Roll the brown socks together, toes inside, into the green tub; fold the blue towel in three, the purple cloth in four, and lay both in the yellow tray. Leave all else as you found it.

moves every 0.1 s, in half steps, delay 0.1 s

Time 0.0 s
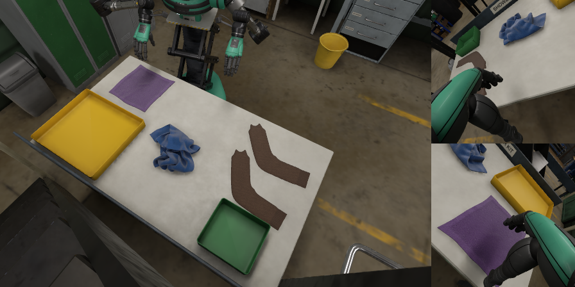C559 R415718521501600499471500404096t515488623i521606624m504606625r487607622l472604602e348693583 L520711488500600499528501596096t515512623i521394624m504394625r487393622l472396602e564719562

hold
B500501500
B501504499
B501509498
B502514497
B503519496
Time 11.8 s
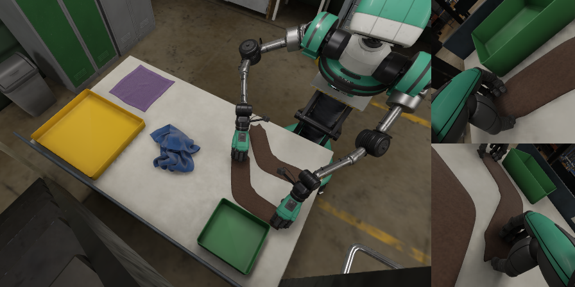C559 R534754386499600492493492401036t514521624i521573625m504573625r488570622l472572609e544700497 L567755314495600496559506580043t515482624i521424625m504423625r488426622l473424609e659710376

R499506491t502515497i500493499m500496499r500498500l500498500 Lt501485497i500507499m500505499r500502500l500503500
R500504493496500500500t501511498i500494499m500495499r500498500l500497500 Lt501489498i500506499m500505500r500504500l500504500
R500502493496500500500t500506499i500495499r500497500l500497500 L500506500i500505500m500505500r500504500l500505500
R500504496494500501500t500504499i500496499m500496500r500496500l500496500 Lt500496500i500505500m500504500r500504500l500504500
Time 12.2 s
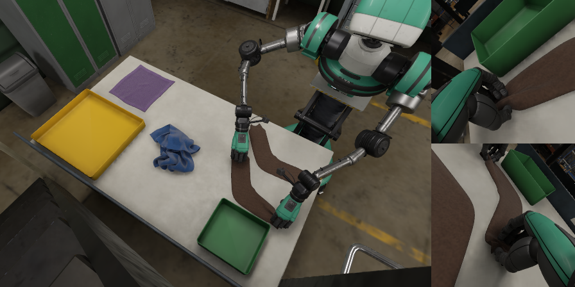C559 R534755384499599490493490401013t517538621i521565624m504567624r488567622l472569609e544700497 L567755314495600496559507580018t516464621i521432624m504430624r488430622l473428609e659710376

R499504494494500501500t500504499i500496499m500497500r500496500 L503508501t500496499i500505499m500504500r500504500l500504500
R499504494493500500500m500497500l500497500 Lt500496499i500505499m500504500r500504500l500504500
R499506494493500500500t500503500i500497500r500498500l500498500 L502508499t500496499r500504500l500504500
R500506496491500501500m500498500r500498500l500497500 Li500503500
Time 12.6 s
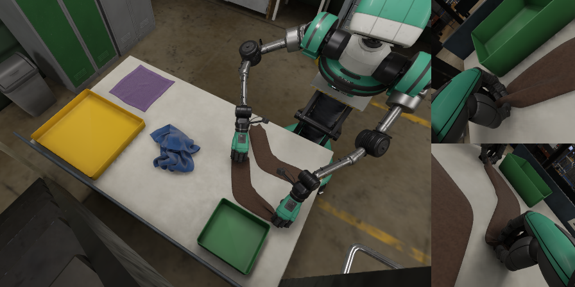C559 R534755383499599485494485401005t517542620i521561623m504563624r488563622l472565609e544701497 L567755314494600496559507580008t516460620i521438623m504435623r488435622l473433609e659710376

R501506497491500501500t500502500i500498500r500498500 Lt500498500m500502501r500502500l500502500
Rt500503499i500497499m500498500r500497500l500498500 L503510501t500498500i500503500r500502500l500502500
Rm500498500l500498500 Lt500497500m500502501r500502500l500502500
R501508497 L502510499i500503499m500502500r500503500l500502500
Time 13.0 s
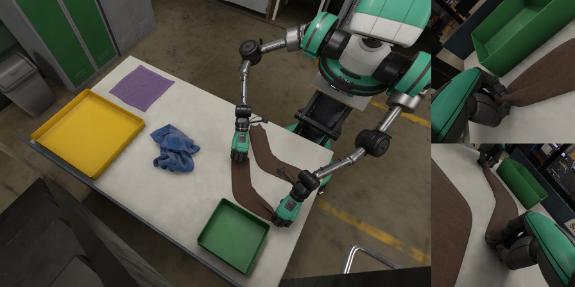C559 R534755382498598480494480402002t517543620i521560623m504561624r488560622l472562609e545702499 L567755314494600495559507580004t517458621i521440624m504438624r488438622l472436609e659710376

Ri500497500 Lt500497499i500503499m500502500l500503500
Lt500496499m500502500r500502500
Li500503500
Rt500503499i500496499m500498500r500499500l500499500 Lr500501500
Li500504500m500501501r500501500l500501500
Rt500504499 Lt500495498m500502500r500502500
Rr500499500 Li499505499l500502500
R500504500 L503508501m500502500r500502500
R500498500500500500500i499496499m500498500l500499500 L502502499t500494498
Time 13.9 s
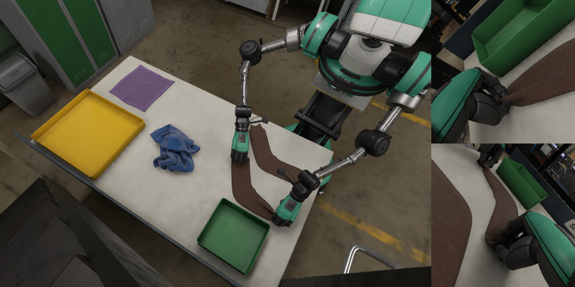C559 R534755382498598480494480402001t517543621i521559624m504560624r488558622l472560609e545702498 L567755314494600495559507580001t516457621i521441624m504441624r488442622l472440609e659710376

R499484503497498499500t500504499r500499500 L504486502
R502466511495498499500t500505499i499495499 L509466511502498496500m500502500
R504446523495494499500i500495499r500499500l500499500 L516446528502494496500i500506499r500501500l500501500
R511436538497492499500m500498499r500499500 L528432546504490495500
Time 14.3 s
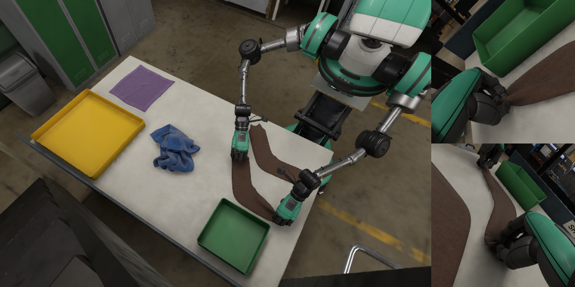C559 R534753383499598478494478403001t516543621i520559624m504559624r488557622l472559609e544701500 L567753315495600496559506581001t516457621i520441624m504442624r488444622l472441609e660710375

R512434551498488501500t500506498i500494498m500497499r500499500l500498500 L538432564506488494500t500493498i500506498
R515438561500486500500r500499500 L544438574508488493500i500506498m500502500r500501500l500501500
R517452569501486497500r500499500 L549450583506488494500e540516488
R519462572501488497500i500493498m500497499 L553462589502488496500t501492497i500507498m500503499r500501500l500501500e544516488
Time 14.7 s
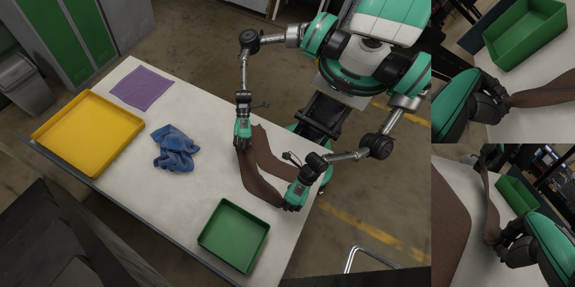C559 R536740392500597476502476403001t516544621i521559625m504559624r488556622l472558609e543693511 L574740327498600499553501585000t516457622i521442625m504442624r488445622l472442609e666715375

R524480572500488500500r500499500 L556482590501490497500r500501500l500501500e544526500
R528498567500490500500t500507498 L555498581501492497500r500501500e539534512
R535520559 L554520568503494498500e543536514
R540542548501496497500l500499500 L552540553
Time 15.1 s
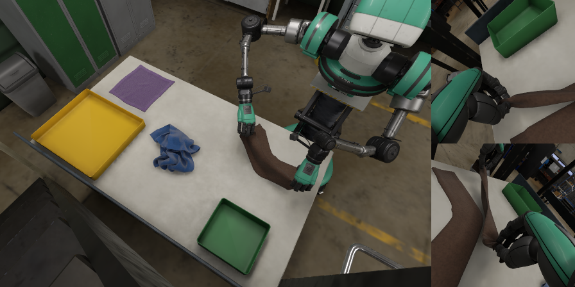C559 R541735407502597476510476403000t517543622i521559625m504558624r488555622l472557609e546684524 L585735344500600499546501589000t516457622i521442625m504443624r488446622l472444609e675720374

R545552541m500497499r500499500 L549552543502498499500
R545552536i499492497 L547554537
R544544535t500508497 L544550535
R540536532 L539546530t500491497
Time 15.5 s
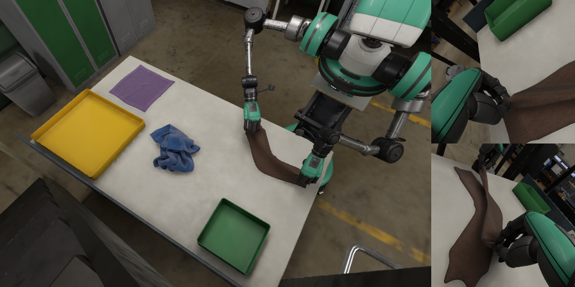C559 R550744416503597476511476403000t517544622i521559625m504558624r488554622l472556609e549680531 L595744354500600500545500589000t516457622i521442625m504443624r488446622l472444609e686727378

R533524525 L531538526
R525516518 L525528518l501501500
R516508511503500501500t500505498i500494498m501499499r500502500l500502500 L516518511t500494498i500505498m500501500r500499500l500499501
R507504508t499492501i501503500m500507501r499510501l499509501 Lt500506501i500497500m500493501r499491501l499491501
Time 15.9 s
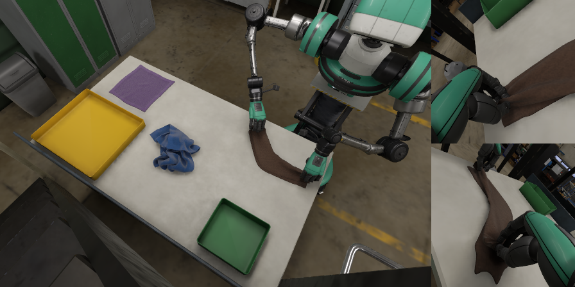C559 R557750421503597476511476404000t517544622i520559625m504558624r488554622l472556609e550678534 L602752359500600500545500589000t516457622i521442625m504443624r488446622l472444609e694731381

R500502504505500501500t499479502i501513500m500515501r500517500l500516501 L501502502t499519502i500488500m500486501r500485500l499486501
R499502505505500501500t499474503i500517501m500516501r500519500l501519500 Lt499523502i500485500m500485500r500482500l500483500
R499500505505500501500m500513500l501514499 Lt499519501i500487500m500489500
R499498505507500500500t499490500m500506500r500508500l501508499 Lm500494500r500492500l501492499
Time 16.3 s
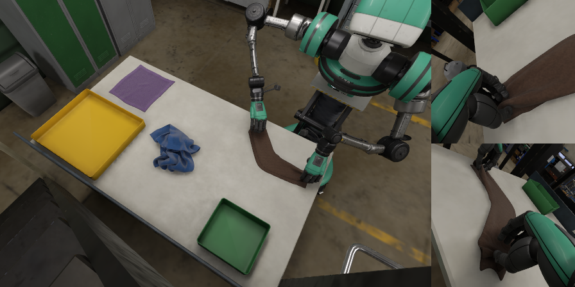C559 R557751422503598479511479403027t516527624i521570625m504570625r487569622l472571610e550677534 L603753360500600500545499589024t515471624i521432625m504431625r487433622l471431610e695731381

R499498505507500500500i500502500 Lr500497500
R499498505505500501500
R500498507505500501500 L500496500
R500494507504500500500 L500488500
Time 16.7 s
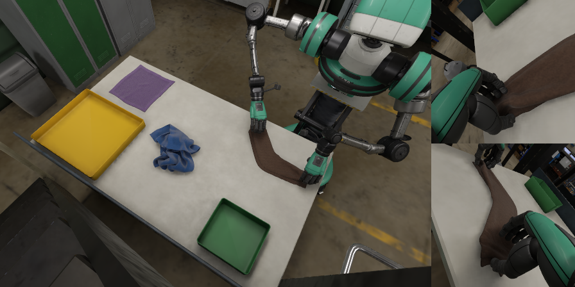C559 R557751424502599484511484402043t515518624i521576626m504576625r487577622l473579609e550677534 L603753360500600501545499589040t515481624i521426625m504426625r487425622l472423609e695731381

R501486506504500500500 L502476499
R500478504 L505460497
R500474504t500496500i500504500m500504500r500504500l500504500 L518450487500502500500
R498476504 L536446474500504500500e524480474
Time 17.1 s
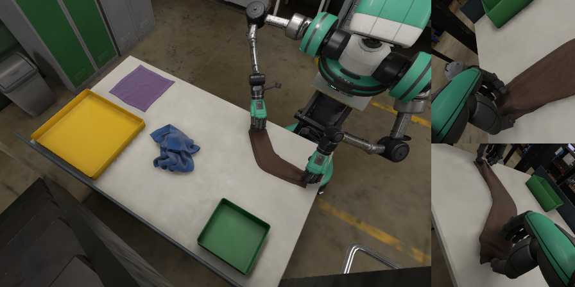C559 R557748425502599487511487402043t515518624i521576626m504576625r487577622l473579609e551675535 L603749359500600500545500589040t515481624i521425625m504426625r487425622l472423609e694731380

R498480501 L557450459500508500500
R499484498 L573452447500510500500
R501488497 L584456441502512499500
R499488498497500499500 L585456440500512500500
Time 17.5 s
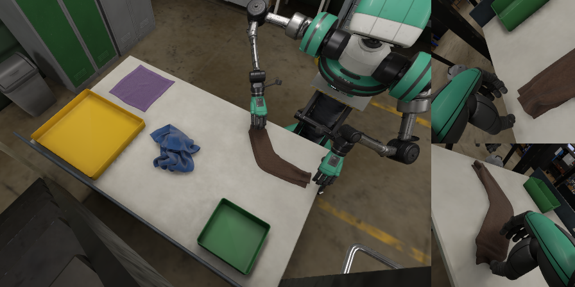C559 R557744425502599487511486402051t515514624i521580626m504580625r487581622l473582609e551673536 L613738352500600500549500587040t515481624i521425625m504426625r487425622l472423609e703726375

R498488497 L585458440500512500500
R498488497 L585458440499512498500
R498490497 L585458440499510498500
R498490497498500501500 L582458442500510500500
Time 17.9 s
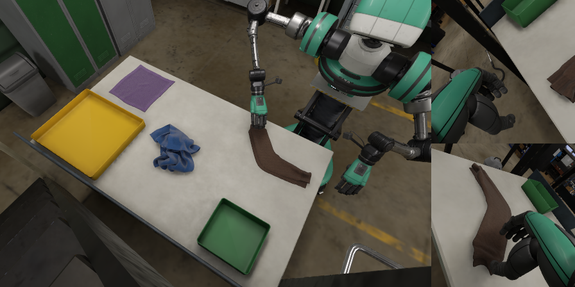C559 R556742425502599485511485402051t515514624i521580626m504580625r487581622l473582609e552673536 L631729340500600500557500582040t515481624i521425625m504426625r487425622l472423609e720720373

R499490498 L569464452500508500500
R499492498 L550474466500506500500
L528486481502504499500
R500500500499500498500 L511494491
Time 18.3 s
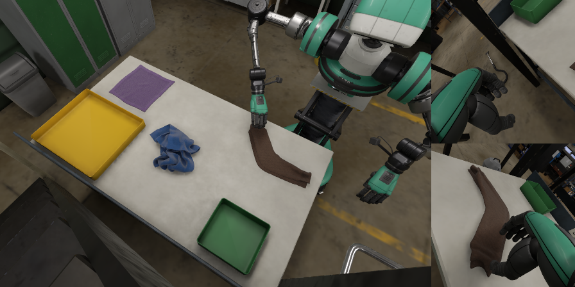C559 R556740424502599485511485402051t515514624i521580626m504580625r487581622l473582609e552672536 L645722330500600500561500579040t515481624i521425625m504426625r487425622l472423609e731713374

R500500500
hold
hold
R501512502
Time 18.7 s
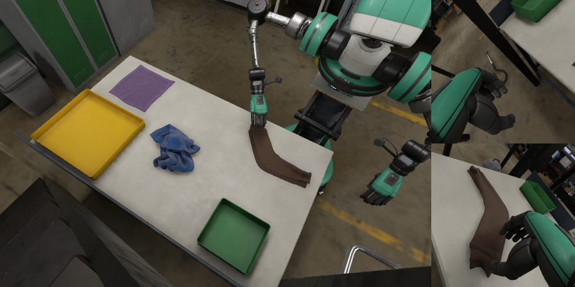C559 R556740424502599484511484402051t515514624i521580626m504580625r487581622l473582609e552672536 L646721329500600501562499578040t515481624i521425625m504426625r487425622l472423609e732713374

R504536502
R506550506
R506548506498500501500
R505540504 L500500500
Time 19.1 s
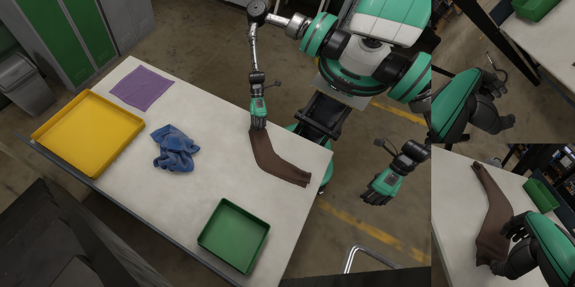C559 R557747425502599484511484402051t515514624i521580626m504580625r487581622l473582609e551674535 L646721329500600501562499578040t515481624i521425625m504426625r487425622l472423609e732713374

R503530501
R500520500
R500512500
R500508500
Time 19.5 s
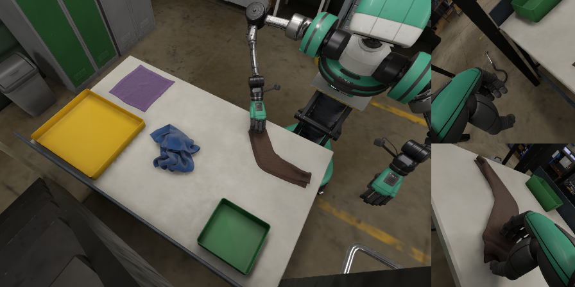C559 R557753425502599484511483402051t515514624i521580626m504580625r487581622l473582609e551677534 L646721329500600501562499578040t515481624i521425625m504426625r487425622l472423609e732713374

R500506500
R500506500
R500504500
R501506497t500503500i500499500m500499500r500497500l500497500
R500506496497500499500t501508500i500496500m500498500
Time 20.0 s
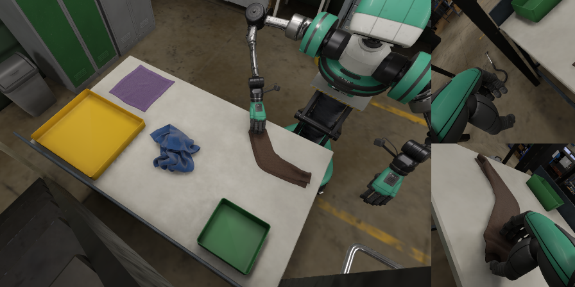C559 R557754425502599484511483402051t515514624i521580626m504580625r487581622l473582609e550678534 L646721329500600501562499578040t515481624i521425625m504426625r487425622l472423609e732713374

R501504495496500500500t501513499i500494499m500497499r500495500l500495500
R500504493493500500500t501517498i500492499m500496499
R502504492493500500500t501512498i500494499m500496499r500494500l500495500
R501502495493500500500t501510498i500493499m500495499r500494500l500495500
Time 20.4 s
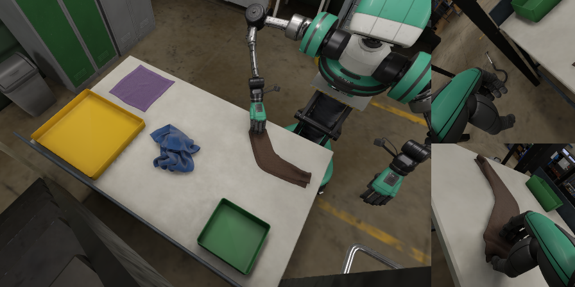C559 R557754424502598481511481402036t515524623i521574625m504577625r487576622l473578609e550678534 L646721329500600501562499578040t515481624i521425625m504426625r487425622l472423609e732713374

R501500495493500500500t501508499i500494499m500494500r500494500l500494500
R501502495492500498500i500495499r500496500
R500504493492500498500t500505499i500496499m500495500r500496500l500496500
R500506493493500500500t500505499i500496500m500496500r500496500l500496500
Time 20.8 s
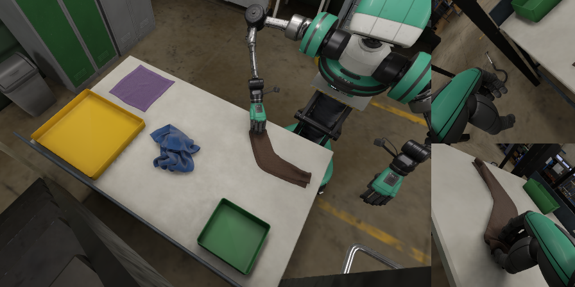C559 R558755422503597476511476403019t517535622i521567624m504571624r487570622l473572609e550679533 L646721329500600501562499578040t515481624i521425625m504426625r487425622l472423609e732713374

R500506493496500500500i500496500m500496500r500496500l500496500
R502504492t500503500i500496500m500497500r500497500l500496500
R500502493t500503500i500496500m500497500r500496500l500496500
R500502493m500497500
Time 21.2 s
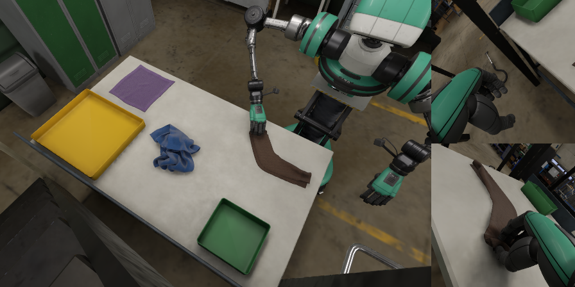C559 R558755421503596473511473404009t517540620i521562624m504566624r487565622l473567609e550680533 L646721329500600501562499578040t515481624i521425625m504426625r487425622l472423609e732713374

R500502493t500503500i500497500m500497500r500497500l500497500
R500500493t500503499i500497499m500497499r500497500l500497500
R500502493t500504499i500496499m500497499
Ri500496499m500497500r500497500l500498500
